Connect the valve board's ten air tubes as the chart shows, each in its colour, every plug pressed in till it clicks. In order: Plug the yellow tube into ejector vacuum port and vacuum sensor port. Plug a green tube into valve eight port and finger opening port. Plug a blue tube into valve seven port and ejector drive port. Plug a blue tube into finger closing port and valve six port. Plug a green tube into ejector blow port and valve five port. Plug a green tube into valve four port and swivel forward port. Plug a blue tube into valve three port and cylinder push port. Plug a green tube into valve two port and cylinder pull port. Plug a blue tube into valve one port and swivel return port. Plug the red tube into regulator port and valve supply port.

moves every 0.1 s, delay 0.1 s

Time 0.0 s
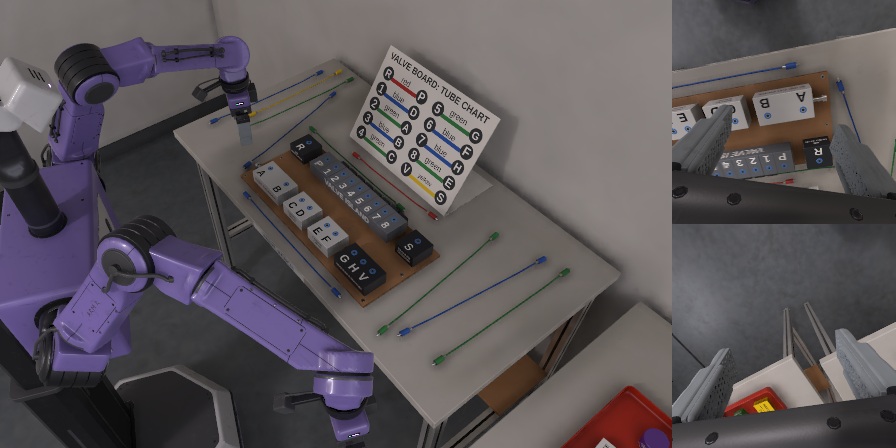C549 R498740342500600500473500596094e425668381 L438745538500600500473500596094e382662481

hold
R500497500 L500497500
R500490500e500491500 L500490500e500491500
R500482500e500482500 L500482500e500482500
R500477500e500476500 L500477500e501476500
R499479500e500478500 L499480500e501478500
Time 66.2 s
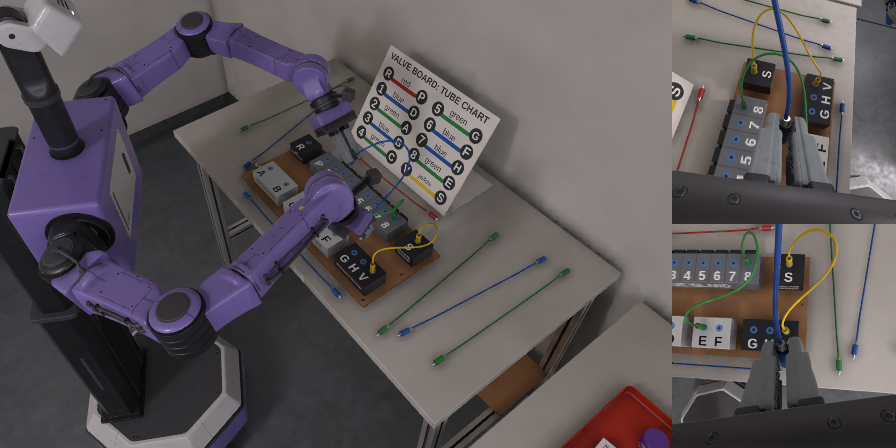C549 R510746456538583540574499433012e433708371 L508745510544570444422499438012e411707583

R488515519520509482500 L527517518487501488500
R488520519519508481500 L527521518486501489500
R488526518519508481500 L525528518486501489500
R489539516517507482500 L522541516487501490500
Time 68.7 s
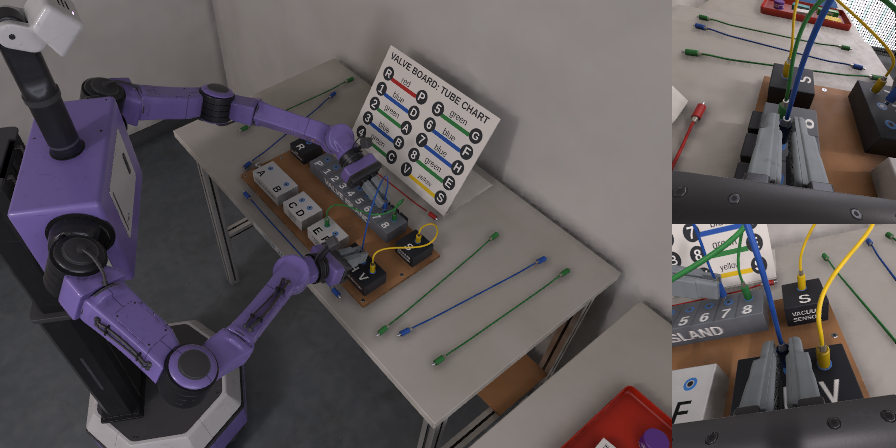C549 R511787471574538555560500420012e429744371 L527787512556536425420500440012e416747568

R501505500 L500505499
R500506500 L500505500
R500507500 L500507500
R500509500 L500508500
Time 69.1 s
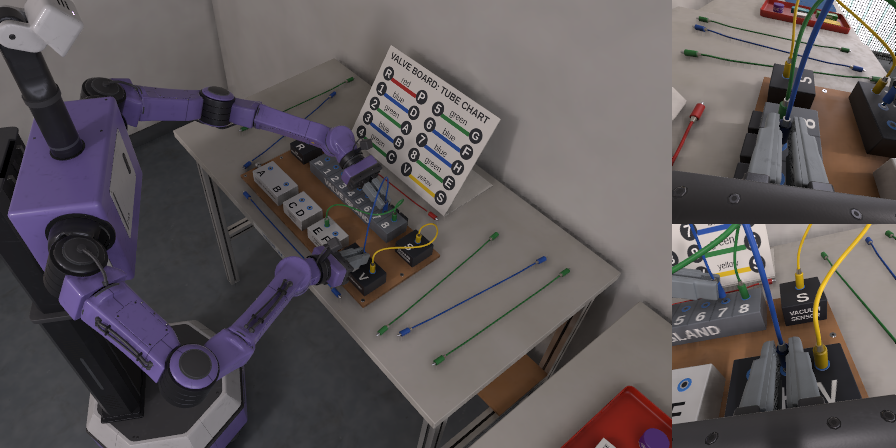C549 R512788471574538555560500420012e429745372 L527788512556535425420500440012e416748567

R501512499 L500512500
R501514499 L500514500
R501516499 L500517500
R501518500 L500519500
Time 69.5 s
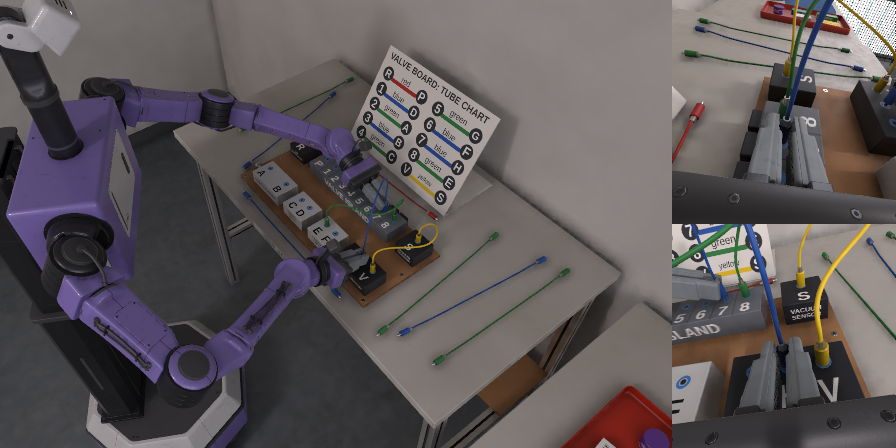C549 R511789471574537556560500420012e428747372 L527789512557533425420501440012e416750565

R501518500
hold
R502515500
hold
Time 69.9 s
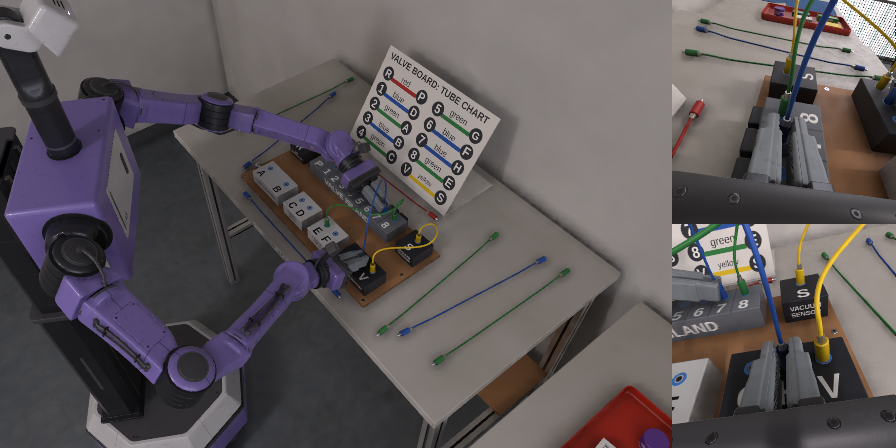C549 R511790471575536556560499420012e428748372 L527790512557532425420501440012e416750564

hold
R501508499 L500508500
R501503499 L500503500
R501500499 L500501500
R501498499 L500499500
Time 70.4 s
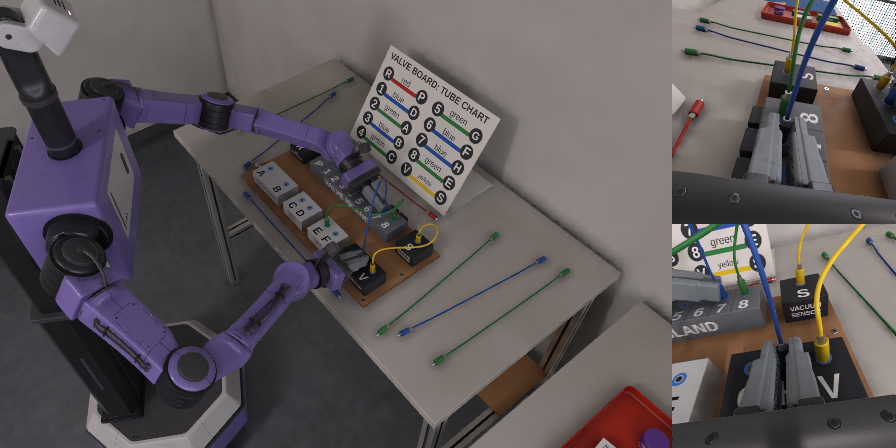C549 R511790471575536556560500420012e428747372 L527790512557533425420501440012e416750565

L500498500
hold
hold
hold
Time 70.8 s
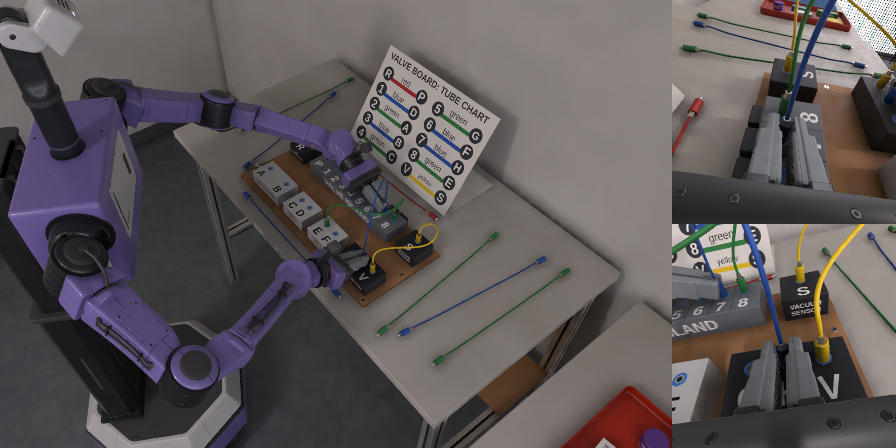C549 R512790471574538556560500420012e429746372 L527790512556535425420500440012e416749566

R500498499
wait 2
R500499500 L500500500
R501500500500500500512 L500501500500500500512
hold
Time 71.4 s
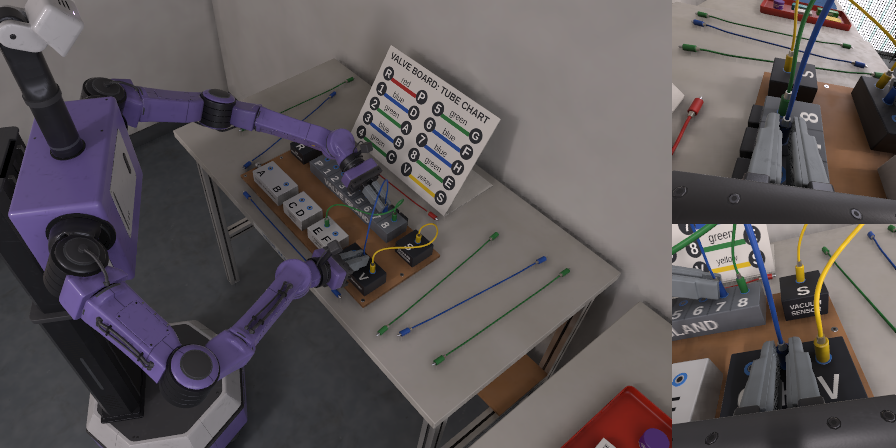C549 R512790471574539555560500420012e429746372 L527790512556535425420500440012e416749565

R501501500
hold
R499500499 L499501501
R491495495 L494495507
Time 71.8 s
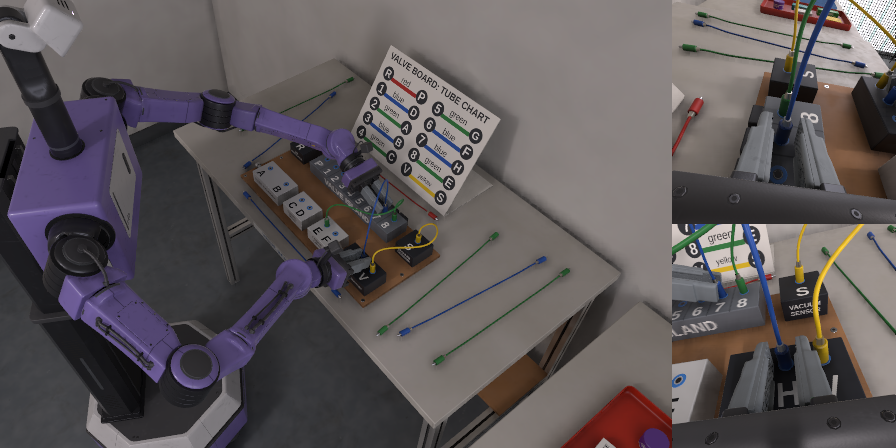C549 R512790471574539556560500420024e429746372 L527790512556535425420500440024e416749565

R483487490499500501500 L489487514501501501500
R475474488498501503500 L484474519505502503500
R471462489496502505500 L482461519509504506500
R470454495494504508500 L483453512513506509500
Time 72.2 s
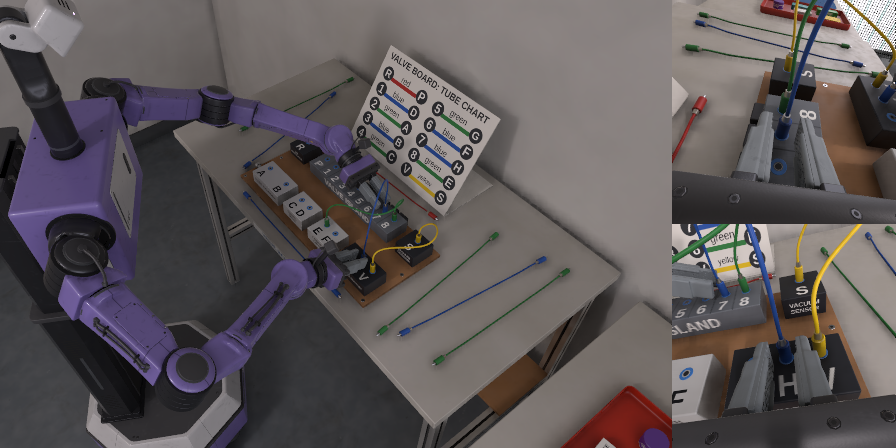C549 R507786469573540555560500420024e427741367 L525786515555538425419500441024e414745573

R470453502492505511500 L486452505517508512500
R470460508491505513500 L489460499520509514500
R468470512490505514500e513471508 L490469497522510514500e519445490
R466479514490505515500e515478513 L490478495523510514500
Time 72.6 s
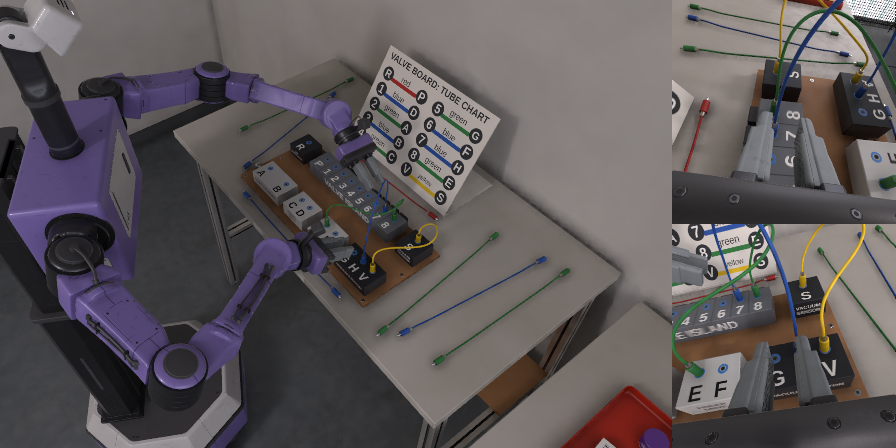C549 R499773469572551548556500417024e429730366 L520773517544555429415500448024e416730576

R465485515490505515500 L490483495523510513500
R464489515491505515500 L490487494524510512500
R464491516491505515500 L490490494524510511500
R464493516491505515500 L490492494524510511500
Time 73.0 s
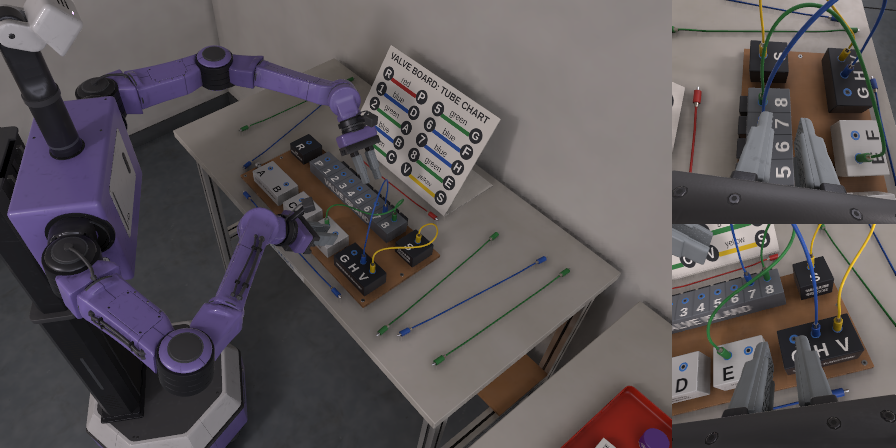C549 R489768473565565539551501414024e434725371 L517768515529575440410500457024e422718569

R465494516491505514500 L490494494524509510500
R464495515491505514500 L489495493525509510500
R463496515492505514500 L489496493525509509500
R463497515492506515500 L489497493525510508500
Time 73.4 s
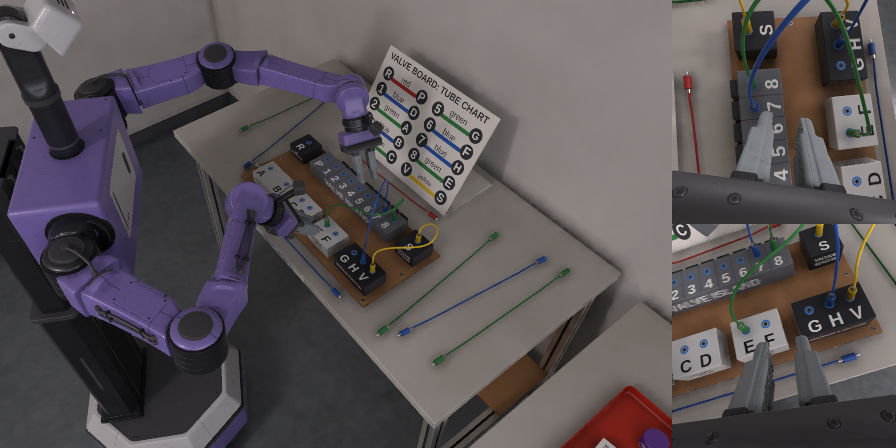C549 R479767478557577530547500412024e439719379 L514767513515590458406500466024e426711557

R463498516492506515500 L489497493525510508500
R464499516493506515500 L489499493525510507500
R465499516493505515500 L489499493525510506500
R467499515494505514500 L489499494523509505500
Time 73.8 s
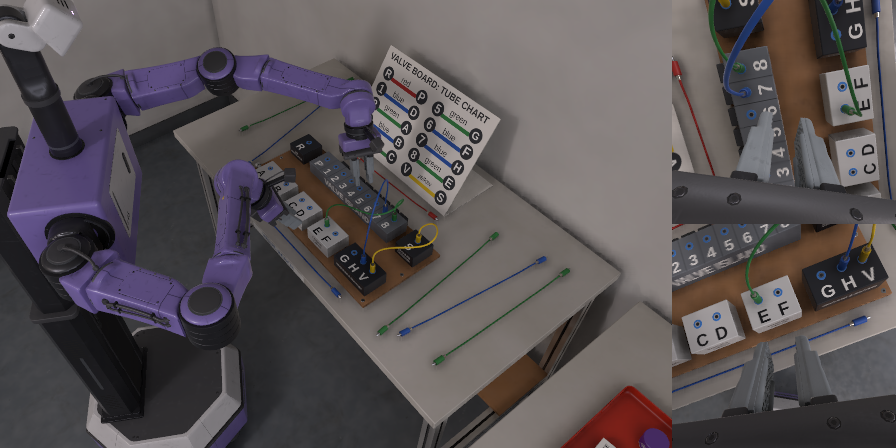C549 R468766482546586521541500409024e443715388 L511766511505598481403500476024e428708544

R471500512495504512500 L491499494521508504500
R479500509496503508500 L493499496515505503500
R488500505
hold
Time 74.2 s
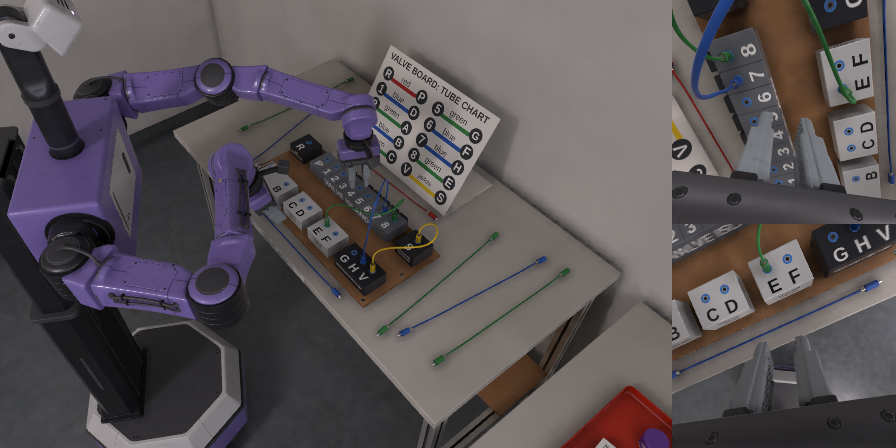C549 R460766486536592515538500407024e445714395 L508766510500600501401500483024e429707535

hold
R500500500500500501500
R500500500 L500500500
hold
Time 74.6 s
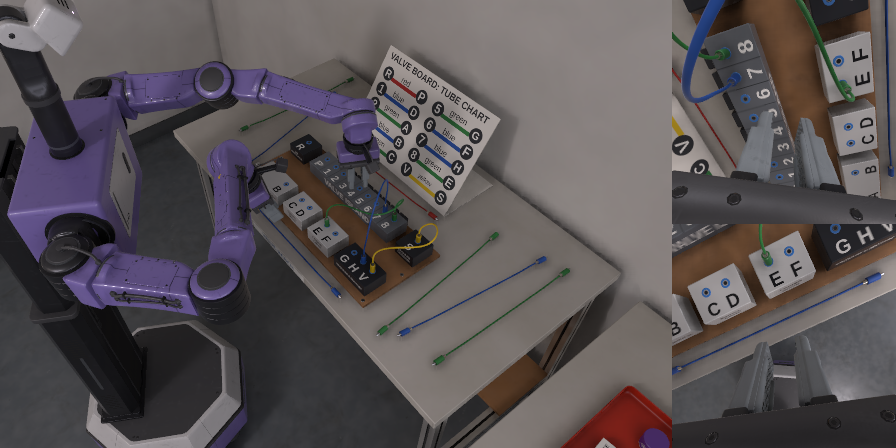C549 R459766486535593514537500407024e445714395 L508766510500600503401500484024e429708534

hold
B500500501
B504500506
B510500516
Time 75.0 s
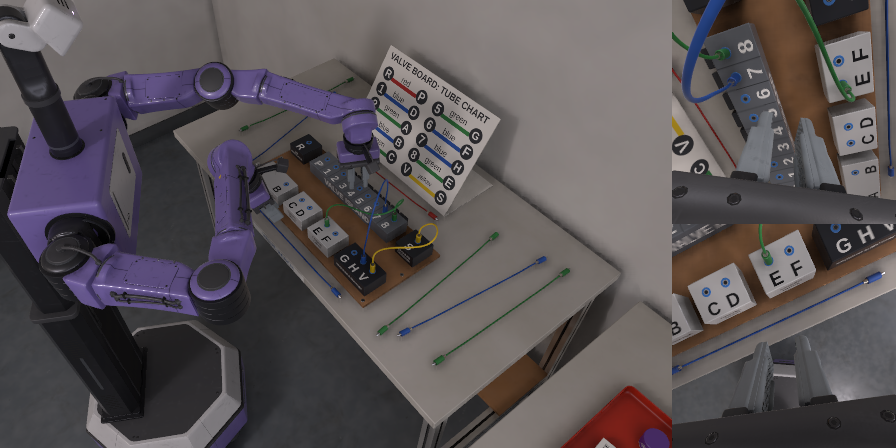C549 R459766487535593514538500407024e446714395 L508766510500600503401500483024e429708534

B519500529
R502501502 L502502503 B526501541
R502501503 B534502551
B540502561
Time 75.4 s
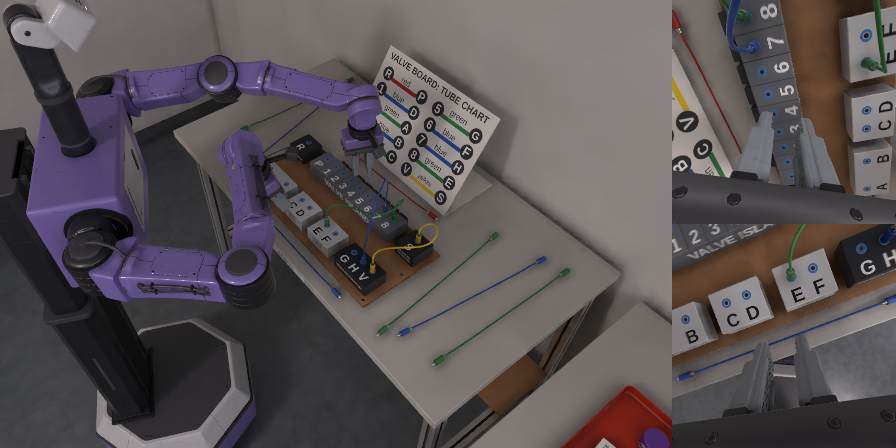C549 R466766500533593518547500412024e462714408 L513766529499600503404500473024e431708544

L500500502 B546503568
B550503576
L500500502 B553504581
R500501502 B555504584
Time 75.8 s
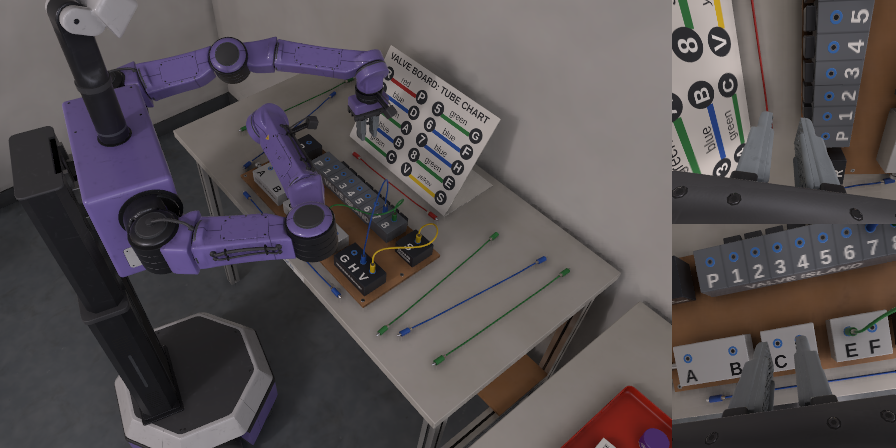C549 R477766528529593524564500423024e492714437 L517766565499600503411500454024e433707564

B556504586
B556504585
B554504583
B551504580
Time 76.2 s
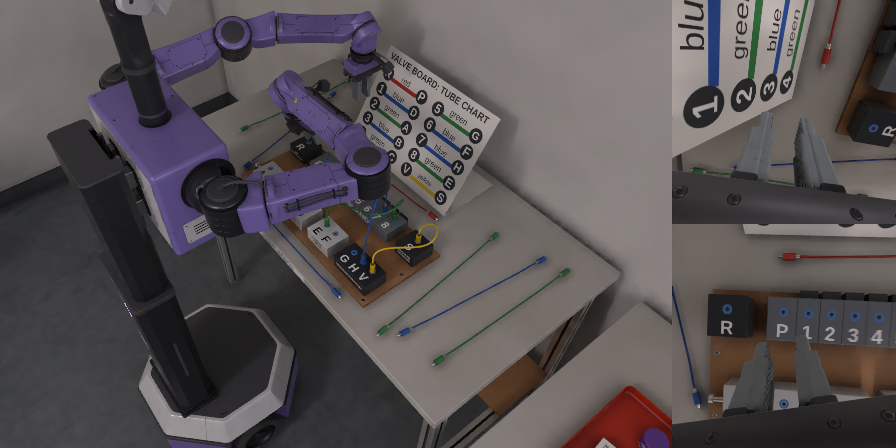C549 R482766563522593530580500440024e517714477 L511766608498600502424500435024e431707588

B547504573
B542503565
B536502554
B530502543
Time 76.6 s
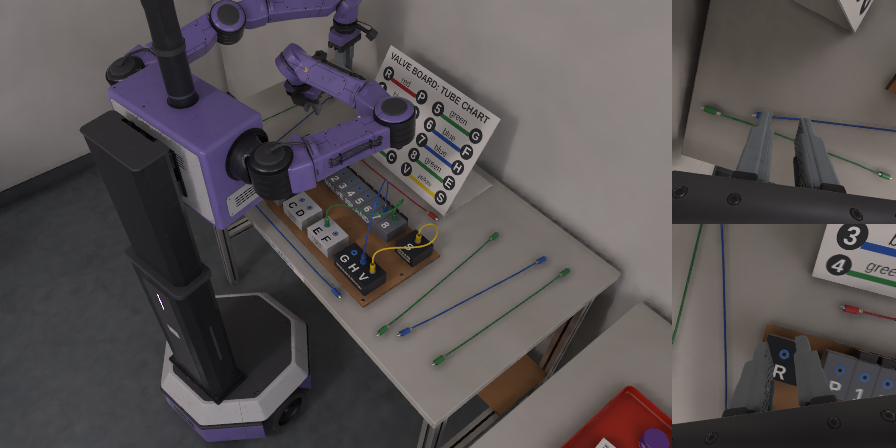C549 R479766590516593533590500456024e530714512 L500766641498600502438500422024e425707605

L500498497 B523501533
R500499498 B515501522
R500499498
L501498497
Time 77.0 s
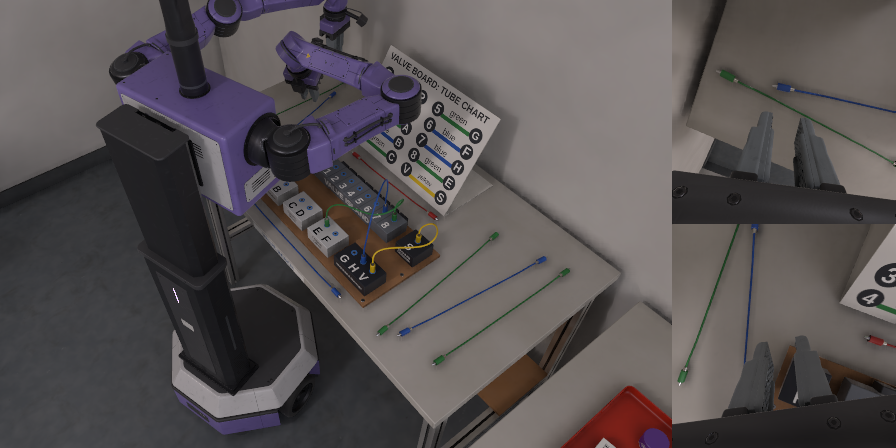C549 R478766600514593534593500462024e534714526 L495767652497600501443500418024e422707611

hold
R500499498
hold
hold
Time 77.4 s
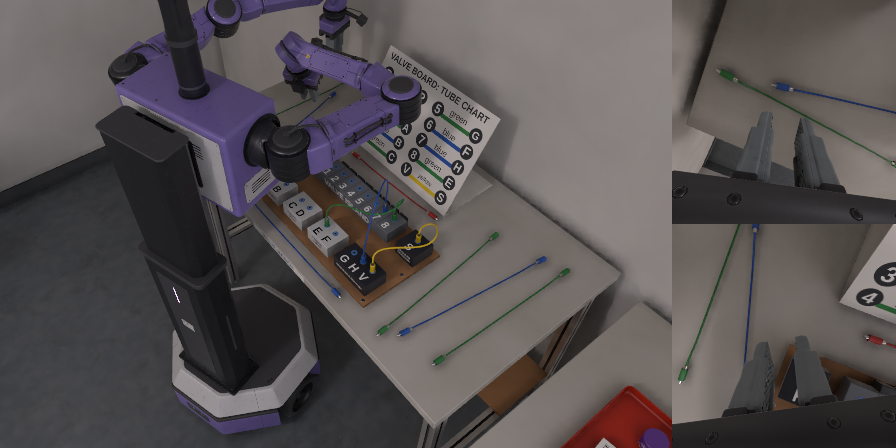C549 R478766599514593535593500462024e534714526 L495766651498600502443500418024e422708610

hold
hold
hold
hold
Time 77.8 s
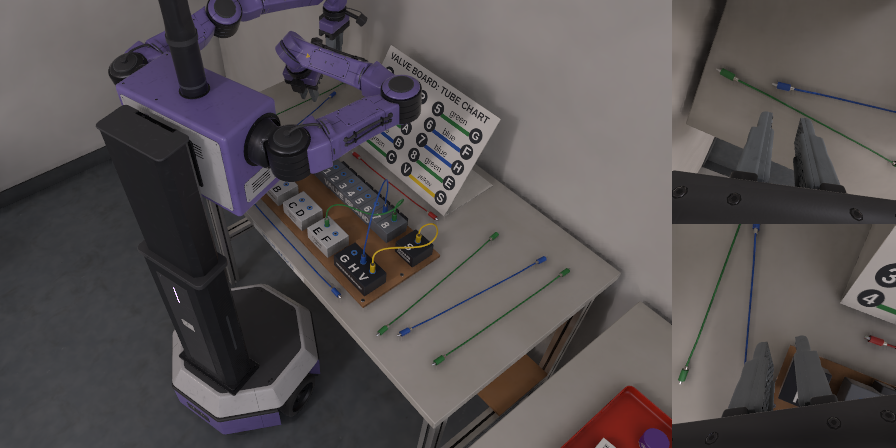C549 R477766599514593535593500462024e534714526 L495766651498600502443500418024e422708610

hold
R495500497498501501500 L500500500501505501500
R489500493495502502500 L499500500501510502500
R482500489492503503500 L499500500502517503500
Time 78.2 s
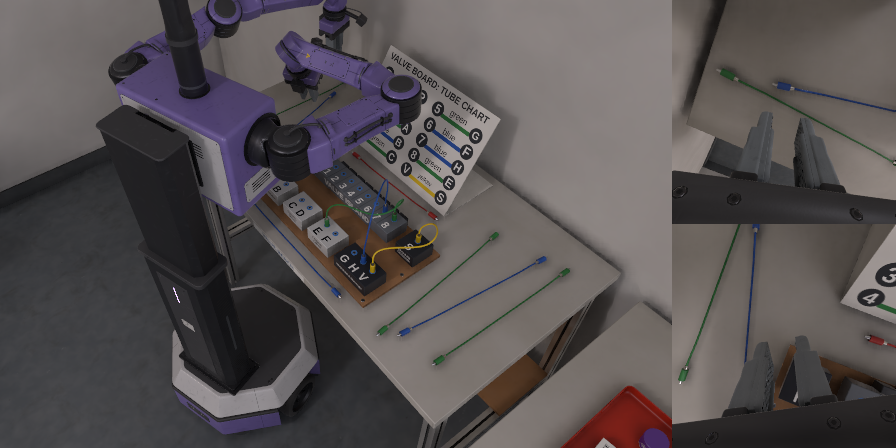C549 R477766599514593533592500462024e533714526 L495766651497600502440500420024e423708610

R478500487491503504500 L498501500503521504500
R475501486489504505500 L498501501504524504500
R474501485489504505500 L498501501505525504500
R473502484488504505500 L499501500505526504500
